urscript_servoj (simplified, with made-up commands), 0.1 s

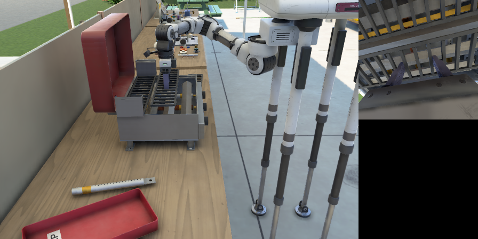R joints 48 110 -79 112 -68 92 66, 667 88 196, 1 0 -100, 1 -100 0, 70. Torso joints 583. Base. Camera 545 1379 674, 5 -89 -45, -100 -4 -3
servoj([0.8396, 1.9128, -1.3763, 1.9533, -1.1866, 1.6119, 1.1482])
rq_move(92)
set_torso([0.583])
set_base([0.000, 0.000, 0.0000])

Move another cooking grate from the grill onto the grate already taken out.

servoj([0.9976, 1.9034, -1.3160, 2.0207, -1.1647, 1.6416, 1.0759])
rq_move(116)
set_base([0.000, 0.000, 0.0006])
